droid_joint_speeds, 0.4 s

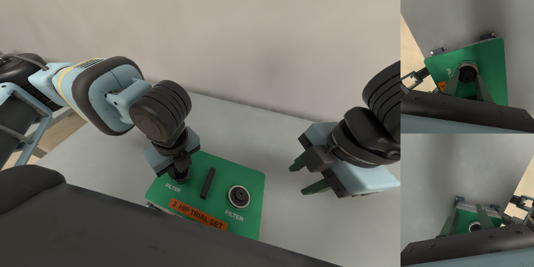R joints 118 45 -72 133 -77 103 -20, 352 -170 1001, 0 0 -100, -94 -34 0, 40. L joints 120 35 -86 135 95 -93 154, 329 112 943, -1 0 -100, 80 -60 0, 36. Torso joints 391. Base. Camera 194 19 1288, 61 15 -78, 25 -97 0

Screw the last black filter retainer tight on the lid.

[0.00, 0.00, 0.00, 0.00, 0.00, 0.00, 0.00, 0.63, 0.00, 0.00, 0.00, 0.00, 0.00, 0.00, 0.01, 1.00, 0.000, 0.000, 0.000, 0.000]
